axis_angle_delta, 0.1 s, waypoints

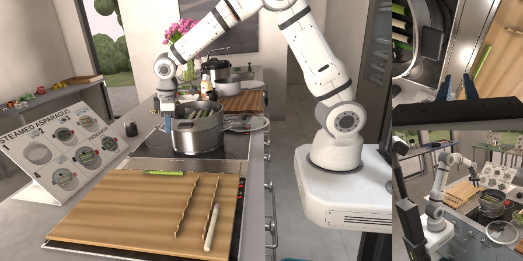R 613 19 1093, 18 -11 -98, -36 92 -17, 23. Base. Camera 286 784 1419, 26 -88 -39, -97 -23 -11

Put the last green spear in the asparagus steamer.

position: 0.4 2.2 -1.9; rotation: 0.48 -0.20 -0.85 8.2
base: 0.0 0.0 0.0
